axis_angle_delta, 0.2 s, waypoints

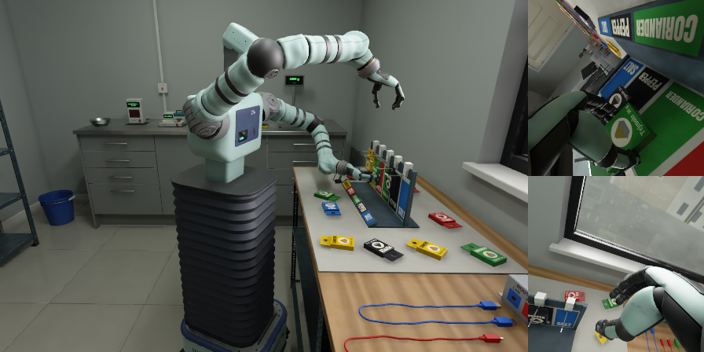R 566 12 431, 2 34 -94, 100 0 2, 34, tips 12 16 104, 18 63 105, 3 63 105. L 538 244 125, 91 41 0, -41 91 0, 51, tips 12 -7 104, 18 -70 105, 3 -71 105. Base. Camera 650 -1030 538, -41 85 -33, 90 43 0

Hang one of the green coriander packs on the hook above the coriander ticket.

right position: -0.1 0.0 0.0; rotation: -0.26 -0.16 -0.95 0.2; thumb: 0.0 0.0 0.0; index: 0.0 0.0 0.0; middle: 0.0 0.0 0.0
left position: 2.1 1.0 -0.1; rotation: -0.44 0.84 0.31 0.9; gripper: 3.6; thumb: 0.2 -1.2 0.0; index: -0.1 0.7 0.0; middle: 0.0 0.3 0.0
base: 0.0 0.0 0.1
